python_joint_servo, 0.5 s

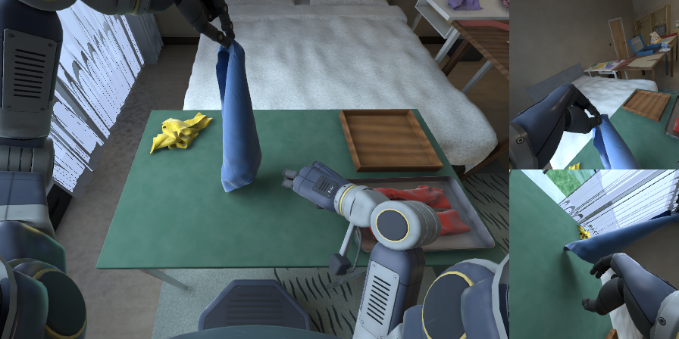R joints 29 -16 -25 143 28 -85 -60, 325 -111 981, 44 0 -90, 53 81 26, 49, tips 15 15 124, 23 79 125, 6 79 125, -10 40 66, -22 39 60. L joints 35 78 -40 104 75 -79 31, 468 48 1262, 17 -49 -86, -79 45 -41, 0, tips 15 -39 125, 17 -52 126, 6 -45 62, -10 -43 56, -22 -42 51. Torso joints 599. Base. Head 0 57. Camera 69 1 1452, 56 0 -83, 0 -100 0
right.servo_j([0.512, -0.282, -0.438, 2.492, 0.492, -1.480, -1.054])
right.gripper.move(0.049)
right.move_thumb(0.015, 0.015, 0.124)
right.move_index(0.023, 0.079, 0.125)
right.move_middle(0.006, 0.079, 0.125)
right.move_ring(-0.010, 0.040, 0.066)
right.move_little(-0.022, 0.039, 0.060)
left.servo_j([0.608, 1.370, -0.702, 1.809, 1.304, -1.372, 0.539])
left.gripper.move(0.000)
left.move_thumb(0.015, -0.039, 0.125)
left.move_index(0.017, -0.052, 0.126)
left.move_middle(0.006, -0.045, 0.062)
left.move_ring(-0.010, -0.043, 0.056)
left.move_little(-0.022, -0.042, 0.051)
torso.move(0.599)
base.move(0.000, 0.000, 0.000)
head.move(-0.001, 0.999)

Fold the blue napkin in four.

right.servo_j([0.511, -0.278, -0.438, 2.489, 0.492, -1.482, -1.049])
right.gripper.move(0.050)
right.move_thumb(0.015, 0.014, 0.124)
right.move_ring(-0.011, 0.040, 0.066)
right.move_little(-0.021, 0.039, 0.059)
left.servo_j([0.594, 1.383, -0.714, 1.822, 1.256, -1.373, 0.639])
left.move_thumb(0.018, -0.064, 0.114)
left.move_index(0.021, -0.027, 0.114)
left.move_middle(0.006, -0.045, 0.063)
